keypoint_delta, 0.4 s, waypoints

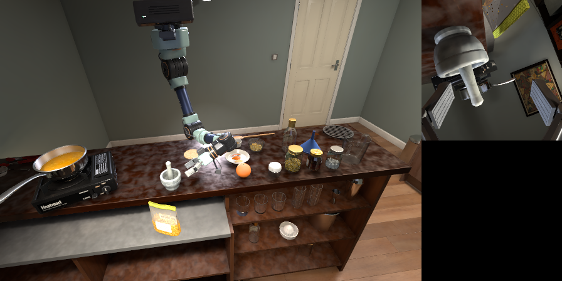R -146 620 761, -85 45 -28, 14 -32 -94, 96. Base. Camera 1786, -3 52 85, 100 5 0

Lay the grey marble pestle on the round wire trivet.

R467513540465416505498489500
